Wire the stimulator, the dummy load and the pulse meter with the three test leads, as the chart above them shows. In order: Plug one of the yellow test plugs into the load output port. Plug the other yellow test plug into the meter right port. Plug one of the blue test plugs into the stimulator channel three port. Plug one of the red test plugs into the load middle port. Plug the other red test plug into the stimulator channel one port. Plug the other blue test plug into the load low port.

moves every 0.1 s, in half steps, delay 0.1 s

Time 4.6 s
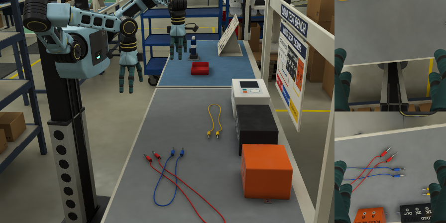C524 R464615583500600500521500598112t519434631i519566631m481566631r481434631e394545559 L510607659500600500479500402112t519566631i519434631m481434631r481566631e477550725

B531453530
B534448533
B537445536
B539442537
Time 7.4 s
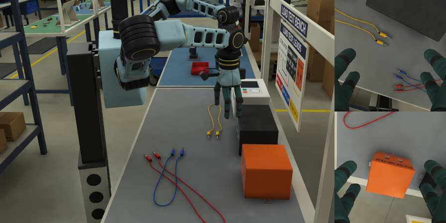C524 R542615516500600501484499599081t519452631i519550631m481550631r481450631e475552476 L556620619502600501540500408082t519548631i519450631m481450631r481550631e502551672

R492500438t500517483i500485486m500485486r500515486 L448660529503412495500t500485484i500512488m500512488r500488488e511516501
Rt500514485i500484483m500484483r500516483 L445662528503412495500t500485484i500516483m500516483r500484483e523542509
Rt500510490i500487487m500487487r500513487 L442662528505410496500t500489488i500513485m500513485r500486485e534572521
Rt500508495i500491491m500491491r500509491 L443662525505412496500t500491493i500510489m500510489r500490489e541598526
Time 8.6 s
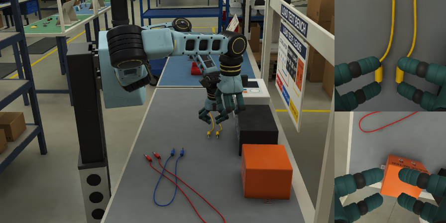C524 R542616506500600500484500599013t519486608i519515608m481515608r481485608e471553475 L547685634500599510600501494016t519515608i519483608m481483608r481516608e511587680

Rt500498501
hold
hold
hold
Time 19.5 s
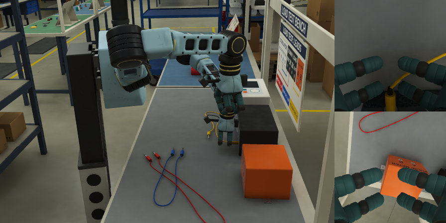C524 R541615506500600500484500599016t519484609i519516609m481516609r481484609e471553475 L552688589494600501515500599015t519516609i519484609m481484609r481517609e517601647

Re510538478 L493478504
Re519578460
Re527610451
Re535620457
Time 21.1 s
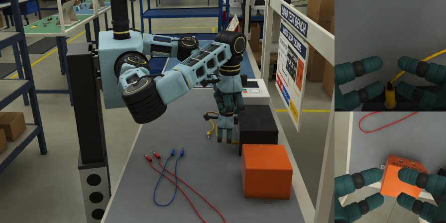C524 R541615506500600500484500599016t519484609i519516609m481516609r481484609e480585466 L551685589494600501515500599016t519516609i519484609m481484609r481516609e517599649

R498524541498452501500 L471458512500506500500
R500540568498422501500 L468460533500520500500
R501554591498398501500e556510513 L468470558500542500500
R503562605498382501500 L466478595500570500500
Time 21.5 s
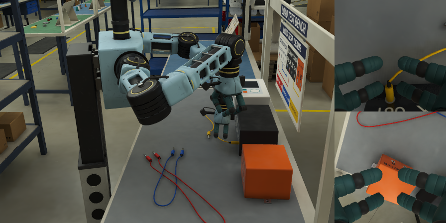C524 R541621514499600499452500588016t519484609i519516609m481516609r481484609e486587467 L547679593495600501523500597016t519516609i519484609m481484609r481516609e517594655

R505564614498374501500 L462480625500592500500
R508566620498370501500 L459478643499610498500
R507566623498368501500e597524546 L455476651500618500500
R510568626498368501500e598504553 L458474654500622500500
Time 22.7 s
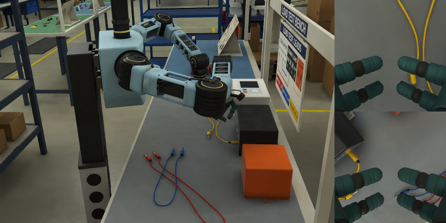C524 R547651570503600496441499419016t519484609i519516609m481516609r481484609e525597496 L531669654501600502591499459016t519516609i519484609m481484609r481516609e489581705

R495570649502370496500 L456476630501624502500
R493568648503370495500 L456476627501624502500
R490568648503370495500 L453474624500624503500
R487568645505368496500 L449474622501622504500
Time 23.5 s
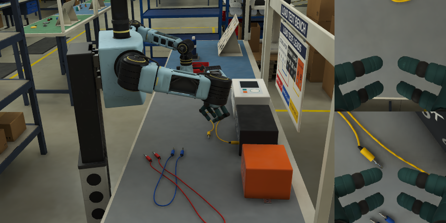C524 R544673617505600504570500429016t519484609i519516609m481516609r481484609e535606536 L518661693501600499484500401016t519516609i519484609m481484609r481516609e448590719

R478574613507382496500 L464488562501566502500
R483562588506402498500 L479492537501538502500
R487546561506428498500
R494526534504458499500
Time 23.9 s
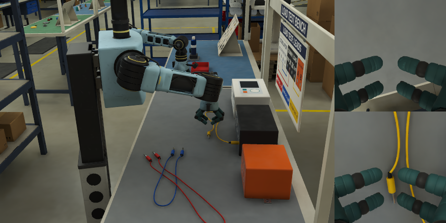C524 R541684634501600508598500482016t519484609i519516609m481516609r481484609e530611554 L513660703501600499451500413016t519516609i519484609m481484609r481516609e438593718

R497514515504480499500 L499498498501502502500
R500504503 L497498497
L497498497
hold
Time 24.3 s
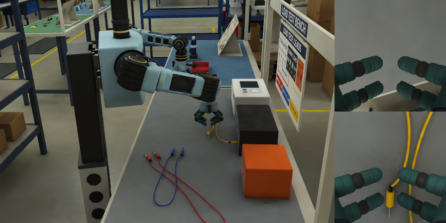C524 R541687637500599510600500496016t519484609i519516609m481516609r481484609e528612559 L513660703500600500450500413016t519516609i519484609m481484609r481516609e438593718

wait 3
R500498494 L499498496
R499500493 L499498493
hold
hold
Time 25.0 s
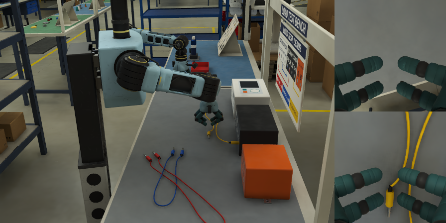C524 R541687637500599510600500495016t519484609i519516609m481516609r481484609e528612558 L512660703500600500450500413016t519516609i519484609m481484609r481516609e438593718

hold
hold
R499514493500504500500
R501530489500508500500
R500542487500512500500
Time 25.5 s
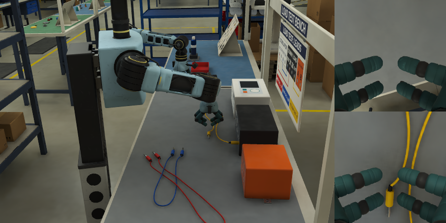C524 R541688637500599510600500495016t519484609i519516609m481516609r481484609e528613558 L513660703500600500450500413016t519516609i519484609m481484609r481516609e438593718

R500544487500512500500
R498540491
R499532493
R497520497
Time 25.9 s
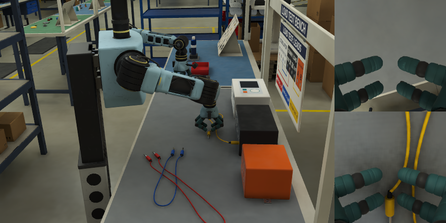C524 R541694635501599510599500489016t519484609i519516609m481516609r481484609e527615558 L513660703500600500450500413016t519516609i519484609m481484609r481516609e438593718

hold
L499498498
R499506498502500499500t500505500i500495500m500496501r500504501
hold
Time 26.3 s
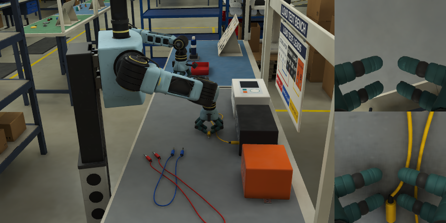C524 R541696635501600510599500489016t519484609i519516609m481516608r481484608e526616558 L512659703500600500450500413016t519516609i519484609m481484609r481516609e438593718

Rt500505500i500495500m500496501r500504501
Rt500505500i500495500m500496501r500504501
Rt500505500i500495500m500496501r500504501
Rt500505500i500495500m500496501r500504501
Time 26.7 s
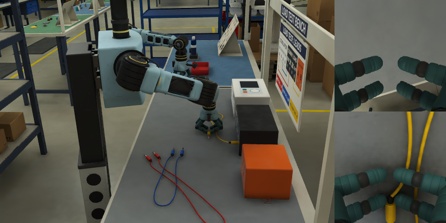C524 R541696635501600510599500489002t519491609i519510609m481512608r481488608e526616558 L512659703500600500450500413016t519516609i519484609m481484609r481516609e439593718

Rt500505500i500495500m500496501r500501501
Rt500505500i500495500m500501501r500498501
Rt500506499i500494499
hold
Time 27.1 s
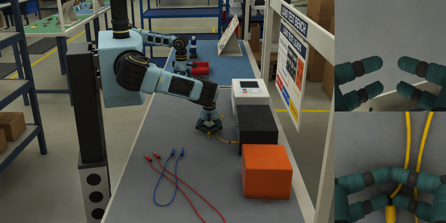C524 R541696635501600510599500489000t519495611i519507611m481510608r481489608e526616558 L513659703500600500450500413016t519516609i519484609m481484609r481516609e439593718

R497504497t500503497i500496497m500500501r500500501
Rt500505495i500493494m500496498r500504498
Rt500507493i500489491m500492496r500508496
Rt500508493i500488490m500491495r500509495
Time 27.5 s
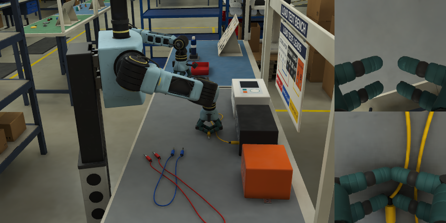C524 R541696635501599510599500489000t519496610i519507611m481510607r481489607e526616558 L512659703500600500450500413016t519516609i519484609m481484609r481516609e438593718

hold
Rm500493496r500507496
hold
R497496497
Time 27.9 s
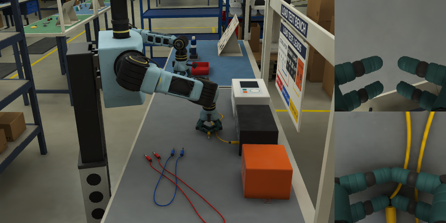C524 R541696635501599510599500489000t519496610i519506610m481509607r481491606e526616558 L512659703500600500450500413016t519516609i519484609m481484609r481516609e438593718

R497488497
R495476494500500500500
R491462489497500500500
R484450485496500501500
R476442478493500501500
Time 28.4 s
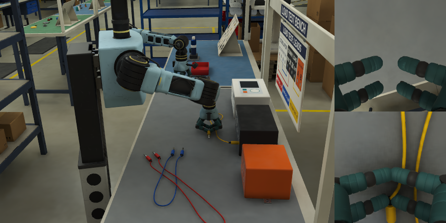C524 R541694635501599510599500489000t519496610i519506610m481508607r481491607e527615557 L513660703500600500450500413016t519516609i519484609m481484609r481516609e438593718

R473442478493500501500
R475448477493500501500
R481462484
R488476489
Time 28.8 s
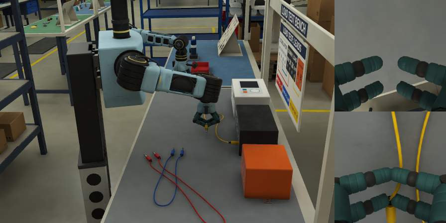C524 R537684631501600507599499489000t519496610i519506610m481508607r481491607e531610553 L513659703500600500450500413016t519516609i519484609m481484609r481516609e438593718

hold
hold
hold
hold
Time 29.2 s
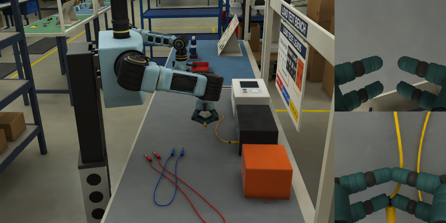C524 R536682631501600506599500489000t519496610i519506610m481508607r481491607e531609553 L513659703500600500450500413016t519516609i519484609m481484609r481516609e438593718

R500498484500516500500
R504498468500538500500
R509496443500568500500
R512496421500594500500
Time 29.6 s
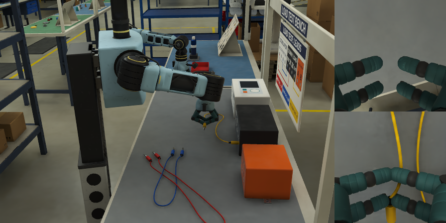C524 R536682628502600505598500478000t519496610i519506610m481508607r481491607e531609552 L513660703500600500450500413016t519516609i519484609m481484609r481516609e438593718

R513496405500612500500
R513496395500622500500
R510494392500626500500
R507494389498628501500
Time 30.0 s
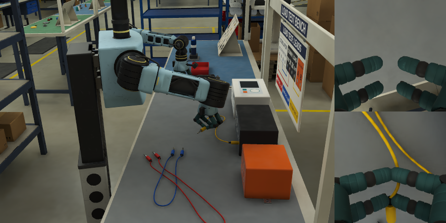C524 R539682614504600504570500428000t519496610i519506610m481508607r481491607e533610539 L513659703500600500450500413016t519516609i519484609m481484609r481516609e438593718

R505494385498628501500
R502494382498630501500
R499496382497630500500
R495496383497630500500
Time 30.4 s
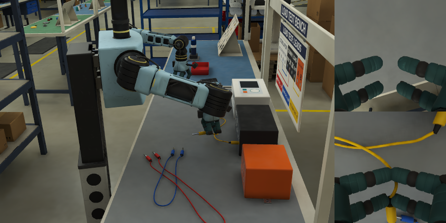C524 R540681595506600500500500400000t519496610i519506610m481508607r481491607e532611520 L513659703500600500450500413016t519516609i519484609m481484609r481516609e438593718

R492496383497630500500
R488496384498628501500
R486494385498628501500
R483494388498628501500
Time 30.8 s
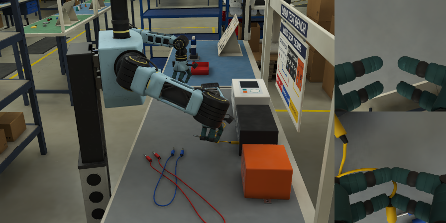C524 R539680577504600497436500423000t519496610i519506610m481508607r481491607e526612504 L513659703500600500450500413016t519516609i519484609m481484609r481516609e438593718

R482494389497630500500
R480496393497630500500
R478496398497630500500
R478496400498630501500
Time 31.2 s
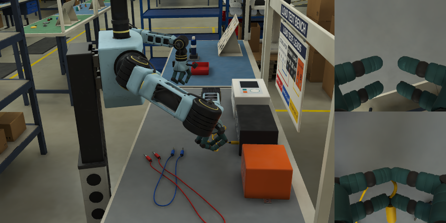C524 R536679561501600494402500482000t519496610i519506610m481508607r481491607e517611491 L513659703500600500450500413016t519516609i519484609m481484609r481516609e438593718

R479496405498630501500
R479498408498628501500
R480500412498628501500e438466440
R481502416498628501500
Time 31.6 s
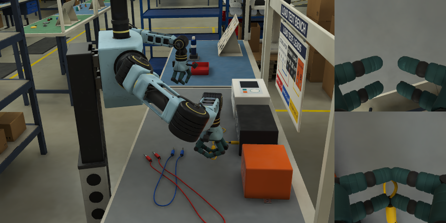C524 R533679548498600495409500541000t519496610i519506610m481508607r481491607e509609482 L513659703500600500450500413016t519516609i519484609m481484609r481516609e438593718

R483506422498630501500
R486512425498628501500
R489522428498626501500
R492530436499622498500
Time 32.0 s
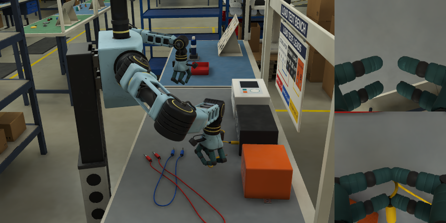C524 R531680536494600497456500590000t519496610i519506610m481508607r481491607e500604474 L513659703500600500450500413016t519516609i519484609m481484609r481516609e438593718

R494530447499602498500
R497526460500578500500
R499516474500548500500
R498508486500526500500
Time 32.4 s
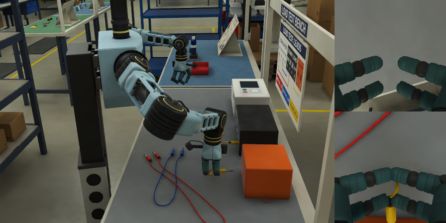C524 R530685528494600500507500600000t519496610i519506610m481508607r481491607e493601471 L513659703500600500450500413016t519516609i519484609m481484609r481516609e438593718

hold
hold
hold
hold
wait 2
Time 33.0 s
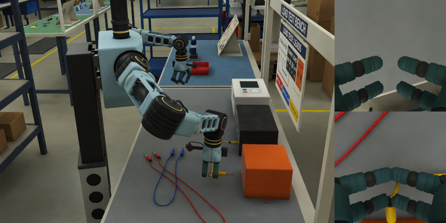C524 R530685527494600501515500599000t519496610i519506610m481508607r481491607e492600470 L513659703500600500450500413016t519516609i519484609m481484609r481516609e438593718

R498500501
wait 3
R506504492
R515508484
R523512475
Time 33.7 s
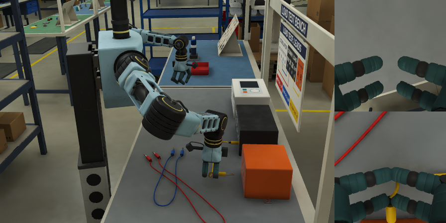C524 R531686527494600501515500599000t519496610i519506610m481508607r481491607e493600470 L513659703500600500450500413016t519516609i519484609m481484609r481516609e438593718

R528512474501498502500
R527510477
R525506484
R522502492
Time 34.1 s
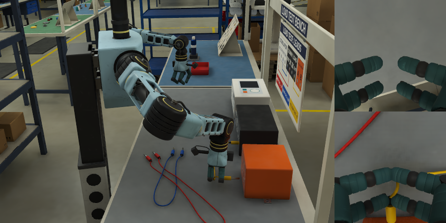C524 R535688523492600501514500599000t519496610i519506610m481508607r481491607e493601471 L513659703500600500450500413016t519516609i519484609m481484609r481516609e438593718

R522500495
R520500496
R523500496
R526498496
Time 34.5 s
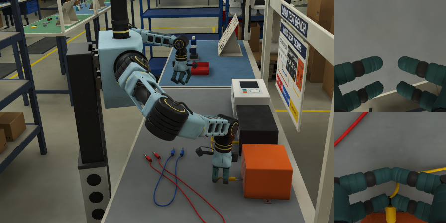C524 R538688523493600501514500599000t519496610i519506610m481508607r481491607e494601471 L513659703500600500450500413016t519516609i519484609m481484609r481516609e438593718

R527498495
R527498495
R530498495
R531500497
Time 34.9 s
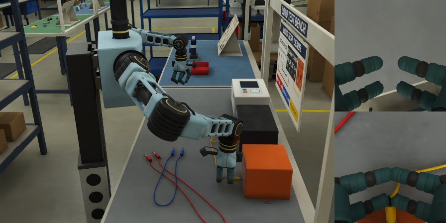C524 R542688522492600501514500599000t519496610i519506610m481508607r481491607e496603472 L512659703500600500450500413016t519516609i519484609m481484609r481516609e438593718

R533500496
R530500495
hold
hold
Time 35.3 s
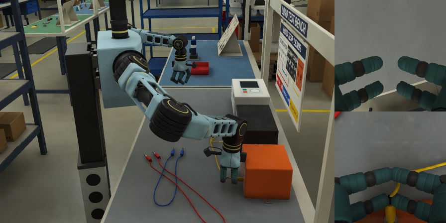C524 R545688522493600501514500599000t519496610i519506610m481508607r481491607e498604473 L512659703500600500450500413016t519516609i519484609m481484609r481516609e439593718

hold
hold
hold
R500498500
R492498499
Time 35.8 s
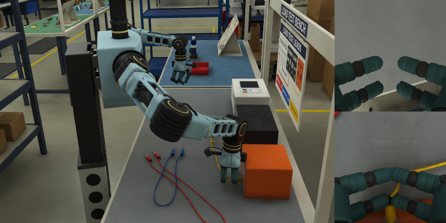C524 R545688522493600501514500599000t519496610i519506610m481508607r481491607e498604473 L512659703500600500450500413016t519516609i519484609m481484609r481516609e439593718

R490498501
R490500501
hold
hold
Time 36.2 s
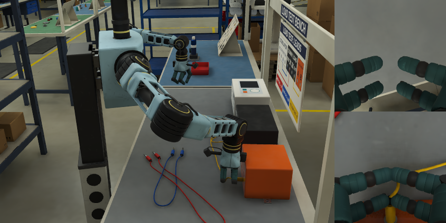C524 R545688522493600501514500599000t519496610i519506610m481508607r481491607e497603473 L513659703500600500450500413016t519516609i519484609m481484609r481516609e439593718

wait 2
Rt500507494i500489491
Rt500502496i500493494m500497497r500504497
Rt500494498i500502497m500503500r500498500
Rt500489500i500509500m500507502r500493502
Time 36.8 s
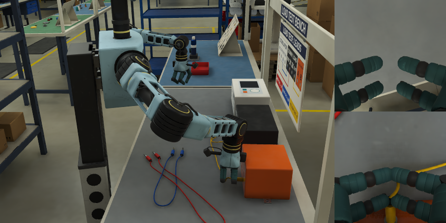C524 R545688522493600501514500599000t519496609i519506610m481508607r481491607e497603473 L513659703500600500450500413016t519516609i519484609m481484609r481516609e438593718

Rt500490501i500510500m500508502r500493502
Rm500507502
Rm500506502
Rm500502501r500499500
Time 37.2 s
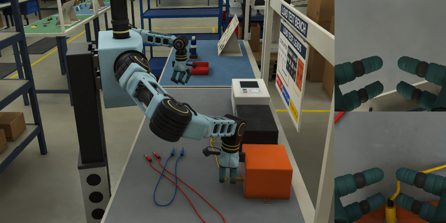C524 R544688522493600501514500599014t519485609i519515609m481515609r481485609e497603473 L512659703500600500450500413016t519516609i519484609m481484609r481516609e438593718

R499496498m500499500
R497486500
R492474499
R482458500
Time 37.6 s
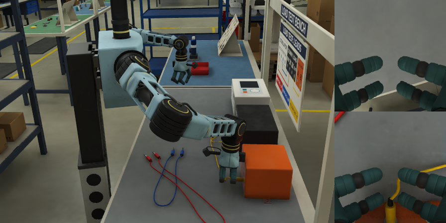C524 R544687522493600501514500599016t519484610i519516609m481517609r481484609e497603473 L513659703500600500450500413016t519516609i519484609m481484609r481516609e438593718

R470448505500498500500
R462456517500488500500
R458470534500472500500
R446484560498450501500
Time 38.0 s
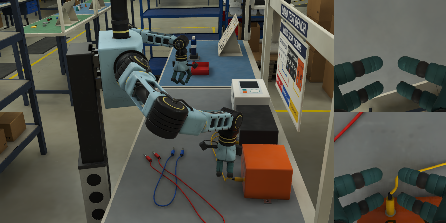C524 R541681523493600501513500599016t519484610i519516609m481516609r481484609e494600471 L513659703500600500450500413016t519516609i519484609m481484609r481516609e438593718

R435488584500428503500e531520518
R422490603500414503500e546530529
R417490613500404503500e558538540
R414490618500400503500
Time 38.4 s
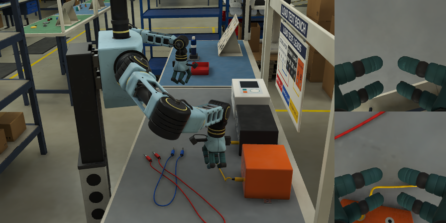C524 R530678536493600498475500597016t519484610i519516609m481516609r481484609e499603474 L513659703500600500450500413016t519516609i519484609m481484609r481516609e439593718

R414492618500398503500
R417496621500398503500
R419506621500398503500
R426526616498398501500
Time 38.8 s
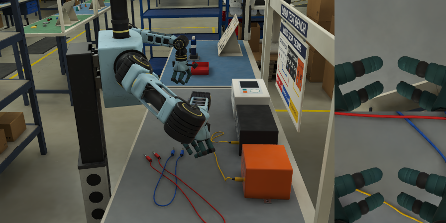C524 R519677552494600494433500574016t519484610i519516609m481516609r481484609e508610482 L513659703500600500450500413016t519516609i519484609m481484609r481516609e439592718

R432542605498402501500e564564619
R446548585498418501500e547550602
R460544561500438500500e532534578
R477530535500462500500
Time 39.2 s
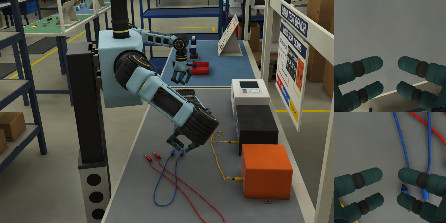C524 R508684571497599489404500526016t519484610i519516609m481516609r481484609e520622502 L513660703500600500450500413016t519516609i519484609m481484609r481516609e438593718

hold
hold
R497502500
hold
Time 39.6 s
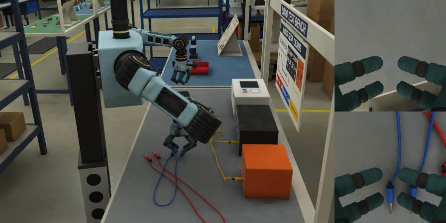C524 R506686574499599489401500515016t519484610i519516609m481516609r481484609e521623505 L513659703500600500450500413016t519516609i519484609m481484609r481516609e438593718

hold
R499516498
R500532497503500500500
R500546497
R500548497503498500500
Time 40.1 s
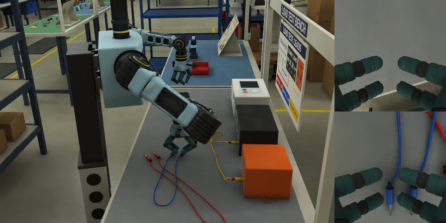C524 R506688574499599489401500514016t519484610i519516609m481516609r481484609e521624505 L513659703500600500450500413016t519516609i519484609m481484609r481516609e438593718

R499542498
R497532497
R499520498
hold
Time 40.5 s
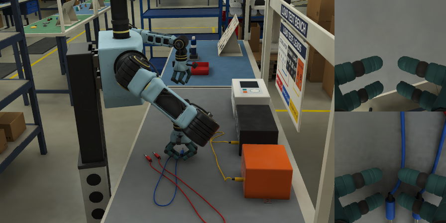C524 R506695574498599490401500514016t519484610i519516609m481516609r481484609e519626506 L513659703500600500450500413016t519516609i519484609m481484609r481516609e438593718

hold
Rt500505500i500495501m500496501r500504501
hold
Rt500505500i500495500m500496501r500504501
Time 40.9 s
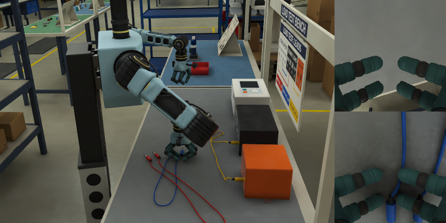C524 R506696574499600491401500513012t519486610i519515609m481514608r481485608e519626505 L512659703500600500450500413016t519516609i519484609m481484609r481516609e439593718

Rt500506500i500499500m500496501r500504501
Ri500500499m500495500r500504500
Rt500506499r500504500
Rt500506500m500501501r500499501
